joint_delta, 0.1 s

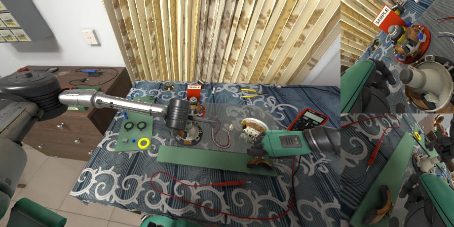R joints 104 72 -112 115 119 -45 -80, 437 -184 37, 20 7 -98, -17 99 3, 23, tips 17 21 106, 17 73 107, 6 44 74, -10 40 66, -22 40 59. L joints 93 44 -98 125 38 -93 90, 474 123 57, 0 18 -98, -99 -16 -3, 22, tips 17 -21 106, 17 -73 107, 6 -43 74, -10 -39 65, -21 -39 59. Torso joints 180. Base. Head 18 36. Camera 172 27 473, 63 25 -73, 30 -95 -6

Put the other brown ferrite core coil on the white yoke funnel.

R498499499498500501499499t500500500i500500500m500500499r500500500l500500500 L508501505503512495496501t500501500i500500500m500500500r500499500l500500500 T501 B500500500
